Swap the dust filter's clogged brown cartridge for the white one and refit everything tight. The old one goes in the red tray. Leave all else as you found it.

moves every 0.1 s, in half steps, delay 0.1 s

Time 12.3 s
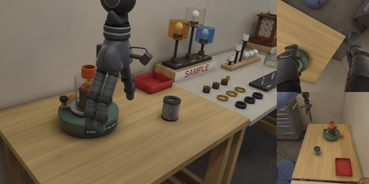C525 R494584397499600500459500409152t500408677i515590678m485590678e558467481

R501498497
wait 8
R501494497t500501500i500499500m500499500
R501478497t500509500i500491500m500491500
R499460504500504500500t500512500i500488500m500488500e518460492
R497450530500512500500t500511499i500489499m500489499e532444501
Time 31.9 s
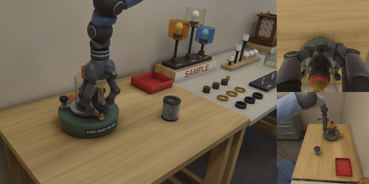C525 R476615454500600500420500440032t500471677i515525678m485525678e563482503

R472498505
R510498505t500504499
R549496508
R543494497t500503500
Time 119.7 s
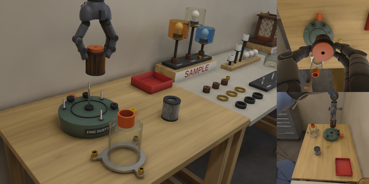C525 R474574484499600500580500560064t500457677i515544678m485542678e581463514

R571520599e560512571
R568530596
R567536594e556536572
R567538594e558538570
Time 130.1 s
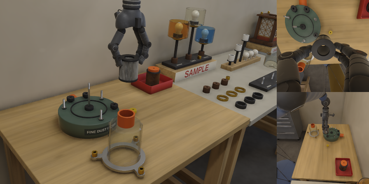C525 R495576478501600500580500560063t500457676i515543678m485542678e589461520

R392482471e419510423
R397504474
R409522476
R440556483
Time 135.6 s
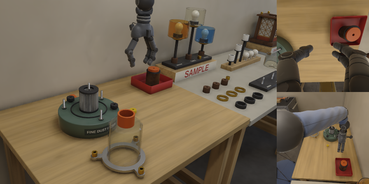C525 R516602546500600500580500560062t500457677i515541678m485542678e621482553

R567516594e559526534
R562512585e555520527
R548510565e537516518
R532506542e520512510
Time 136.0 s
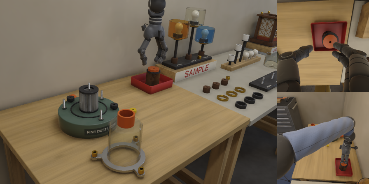C525 R529606565500600500580500560062t500457677i515541678m485542678e633486559

R515502521e506508505
hold
hold
R501496496
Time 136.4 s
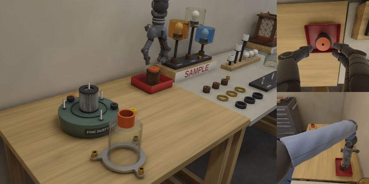C525 R531607568500600500580500560062t500457677i515541678m485542678e635486559

R501500497
R501518497
R501536497e492538509
R499538498e496552514
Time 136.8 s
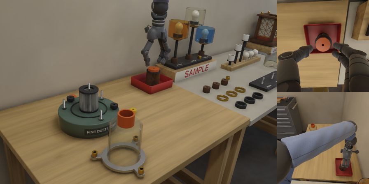C525 R531611568500600500580500560062t500457677i515541678m485542678e634489560

R499528498
R501514497
hold
hold
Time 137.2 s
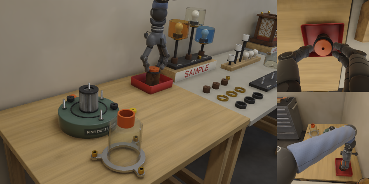C525 R531616568500600500580500560062t500457677i515541678m485542678e634494561

Rt500504500i500496500m500496500
R501496497t500505500i500495500m500495500
Rt500505500i500495500m500495500
Rt500505500i500495500m500495500
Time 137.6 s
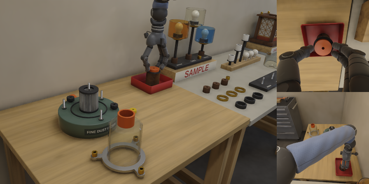C525 R531616568500600500580500560054t500461677i515537678m485538678e634494561

Rt500505500i500495500m500495500
Rt500502500i500498500m500499500
Rt500506498i500496499m500497499
Rt500510497i500493498m500494498
Rt500511497i500491498m500493498
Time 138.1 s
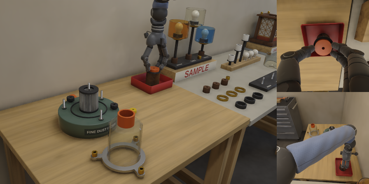C525 R531616568500600500580500560050t500464677i515536678m485536678e634494561

Rt500511498i500490498m500492499
Rm500492499
hold
hold
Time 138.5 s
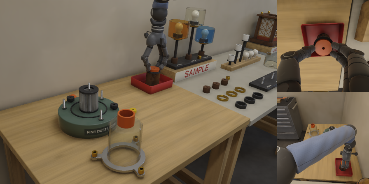C525 R531616568500600500580500560048t500464677i515535678m485535678e634494561

R501482496
R498468492
R486452475
R470446453
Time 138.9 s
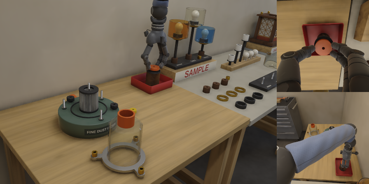C525 R530611567500600500580500560048t500464677i515535678m485535678e634491561

R451454425
R439466406e434482470
R432474396e424484465
R432474396e423488463
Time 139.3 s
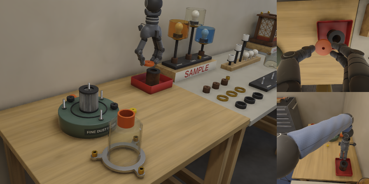C525 R519603550500600501580500560048t500464677i515535678m485535678e622486555

R432474396e425490461
R433474395e424492457
R433476395e422492453
R431476394e421494449
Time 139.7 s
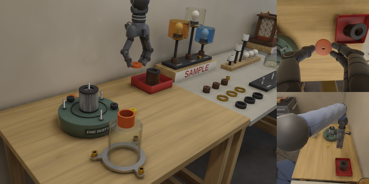C525 R504598528500600501580499560048t500464677i515535678m485535678e605483545

R431474394e422494445
R432474396e422490439
R434476395e424470425
R432476396e425472421
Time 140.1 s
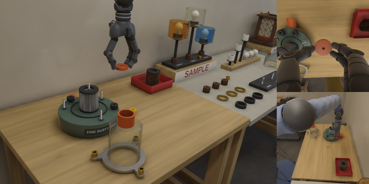C525 R488593505500600500580499560048t500464677i515535678m485535678e588478530

R432480396e425492423
R432490396e424510425
R435500401e429514426
R442506409
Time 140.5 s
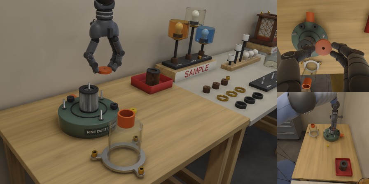C525 R473591483500600500580499560048t500464677i515535678m485535678e572477513

R460512433
R480514462
R493508485
hold
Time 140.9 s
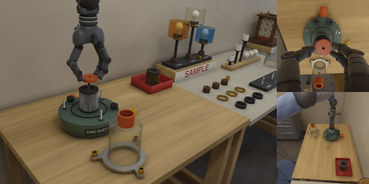C525 R465594471500600500580499560048t500464677i515535678m485535678e566480506

hold
R501500496
R499506496
R501510496
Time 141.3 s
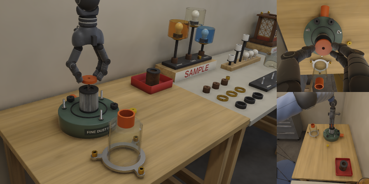C525 R465594470500600500580500560048t500464677i515535678m485535678e565480506

R501512497
hold
R501502497
hold
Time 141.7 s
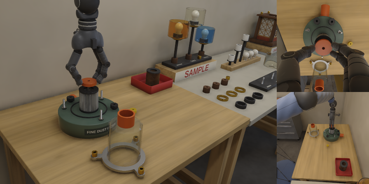C525 R465597471500600500580500560048t500464677i515535678m485535678e565481506

hold
R501506497
R501516497
R501520497
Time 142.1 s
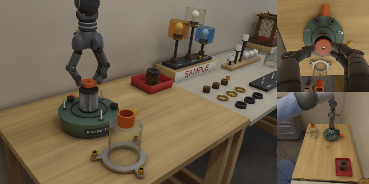C525 R465599471500600500580500560048t500464677i515535678m485535678e565483507

R501518497t500508498i500493498m500494499
R501510497t500503500i500497500m500498500
Rt500499500i500501500m500501500
Rt500498500i500502500m500502500
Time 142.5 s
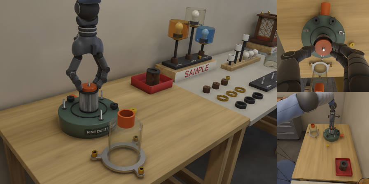C525 R465602471500600500580500560051t500463677i515537678m485536678e564484507

Rt500497500i500503500m500504500
R501498497t500496500i500504500m500504500
Rt500496500i500504500m500504500
Ri500502500m500502500
hold
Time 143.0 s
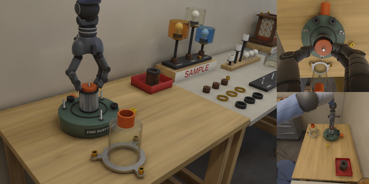C525 R465602471500600500580500560059t500458677i515541678m485540678e564484507

hold
R501466497
R504438499t500505500i500496500m500496500
R514444504t500512500i500488500m500488500
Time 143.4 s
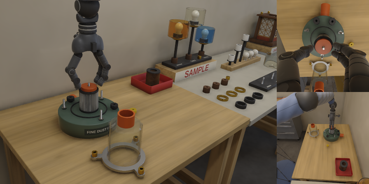C525 R465595471500600500580500560058t500459677i515540678m485540678e566481507

R531472511t500512500i500488500m500488500
R557484528t500502500i500498500m500498500
R585490543t500506498i500495499m500496499
R600500552t500503500i500498500m500499500e573494580
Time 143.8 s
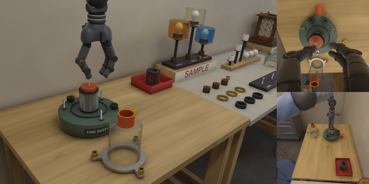C525 R477591477499600500580500560041t500468677i515531678m485531678e576477517

R604510551t500507499i500494499m500494499e574498575
R599532549t500508498i500493499m500493499e568512571
R592556545t500501500i500499500m500499500
R577574537t500497501m500501501
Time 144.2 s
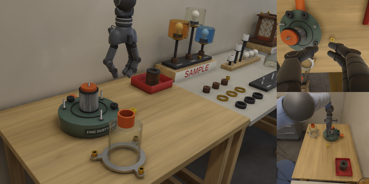C525 R498599488499600500580501560026t500476675i515525677m485525677e592478534

R560586530
R537598518
R516602505e485562513
R506584498e483550505
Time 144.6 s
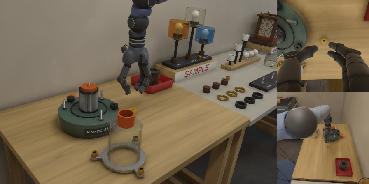C525 R507620493500600500580500560032t500472676i515527678m485527678e594490540

R501554496e489536504
R503524497e494520502
hold
hold
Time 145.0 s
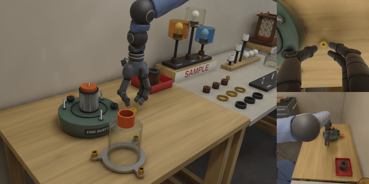C525 R507628493500600500580500560032t500472677i515527678m485527678e593494541

hold
R499498498
hold
R499498498
hold
